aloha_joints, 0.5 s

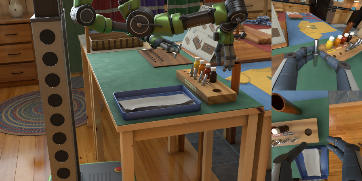R joints 13 21 82 41 -112 84, 570 -265 967, 0 0 -100, 11 -99 0, 53, tips 0 -35 145, 12 34 147, -12 34 146. L joints 22 -16 93 75 -84 5, 485 172 919, 85 -36 -39, -38 -92 3, 11, tips 0 14 144, 12 -14 146, -12 -14 147. Torso joints 748. Base. Camera 74 -1561 1389, 10 93 -36, 99 -12 -3
[0.384, -0.274, 1.615, 1.310, -1.459, 0.083, 0.09, 0.000, 0.014, 0.144, 0.012, -0.014, 0.146, -0.012, -0.014, 0.147, 0.226, 0.358, 1.438, 0.713, -1.957, 1.461, 0.42, 0.000, -0.035, 0.145, 0.012, 0.034, 0.147, -0.012, 0.034, 0.146, 0.748, 0.000, 0.000, 0.000]

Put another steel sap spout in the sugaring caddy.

[0.005, -0.168, 1.268, 1.669, -1.263, -0.449, 0.00, 0.000, 0.001, 0.139, 0.012, -0.003, 0.142, -0.012, 0.000, 0.142, 0.226, 0.358, 1.438, 0.713, -1.957, 1.460, 0.42, 0.000, -0.035, 0.145, 0.012, 0.035, 0.147, -0.012, 0.035, 0.146, 0.748, 0.000, 0.000, 0.000]
